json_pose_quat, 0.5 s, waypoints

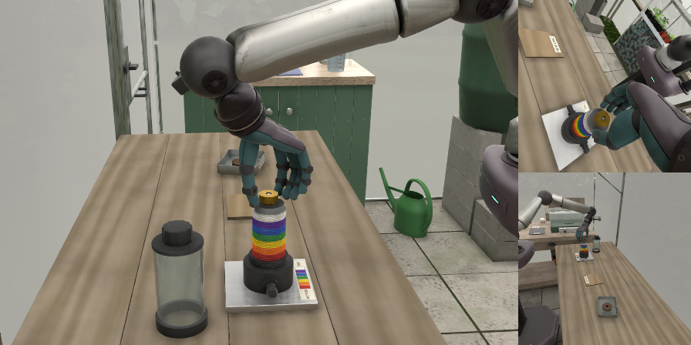R 521 203 164, 0 0 -100, -64 -77 0, 40, tips 15 19 124, 21 74 125, 4 75 125, -12 75 122, -28 77 109. Base. Camera 424 1017 499, 13 -93 -35, -99 -13 0
{"arm": {"position": [0.521, 0.203, 0.164], "rotation": [0.001, 0.939, -0.343, 0.000], "gripper": 0.040, "thumb": [0.015, 0.019, 0.124], "index": [0.021, 0.074, 0.125], "middle": [0.004, 0.075, 0.125], "ring": [-0.012, 0.075, 0.122], "little": [-0.028, 0.077, 0.109]}, "base": [0.000, 0.000, 0.000]}

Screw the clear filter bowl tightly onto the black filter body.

{"arm": {"position": [0.526, 0.209, 0.189], "rotation": [-0.002, 0.997, -0.077, -0.002]}}
